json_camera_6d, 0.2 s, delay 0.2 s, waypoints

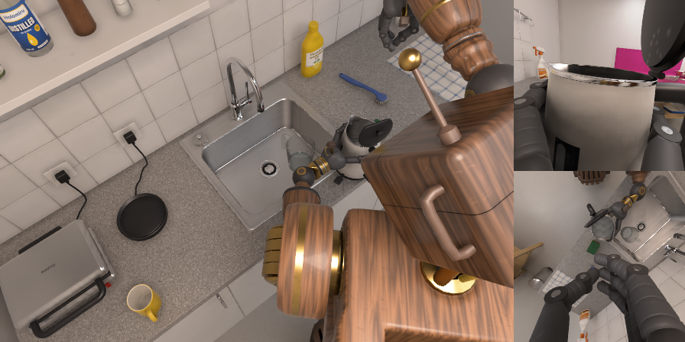R 348 -335 961, 8 52 85, -99 -9 15, 0, tips 0 -8 145, 23 2 146, 0 6 148, -23 2 146. L 352 -103 1292, 84 -54 11, 51 71 -49, 120, tips 0 68 146, 23 -65 147, 0 -69 147, -23 -74 145. Camera 2133, -8 -52 -85
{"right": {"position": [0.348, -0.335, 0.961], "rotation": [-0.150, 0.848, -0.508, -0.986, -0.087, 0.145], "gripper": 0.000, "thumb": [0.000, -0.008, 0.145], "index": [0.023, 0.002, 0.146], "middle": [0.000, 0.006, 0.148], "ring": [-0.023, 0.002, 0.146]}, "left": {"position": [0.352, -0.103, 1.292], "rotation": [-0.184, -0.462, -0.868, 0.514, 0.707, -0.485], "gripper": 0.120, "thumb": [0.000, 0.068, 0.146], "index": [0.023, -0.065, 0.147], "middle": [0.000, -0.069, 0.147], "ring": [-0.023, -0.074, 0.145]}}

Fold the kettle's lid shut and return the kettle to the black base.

{"right": {"position": [0.347, -0.334, 0.961], "rotation": [-0.147, 0.849, -0.508, -0.986, -0.085, 0.144], "gripper": 0.000, "thumb": [0.000, -0.005, 0.144], "index": [0.023, 0.002, 0.146], "middle": [0.000, 0.002, 0.146], "ring": [-0.023, 0.002, 0.146]}, "left": {"position": [0.351, -0.103, 1.292], "rotation": [-0.182, -0.461, -0.868, 0.520, 0.704, -0.483], "gripper": 0.106, "thumb": [0.000, 0.035, 0.150], "index": [0.023, -0.043, 0.150], "middle": [0.000, -0.050, 0.151], "ring": [-0.023, -0.059, 0.151]}}
